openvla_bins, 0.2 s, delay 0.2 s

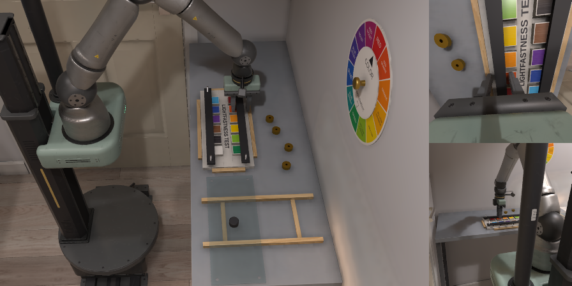R 85 -117 1516, 0 66 75, -100 3 -3, 36. Base. Camera 1103, 0 -66 -75

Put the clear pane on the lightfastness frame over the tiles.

128 122 119 128 127 127 84 128 128 128
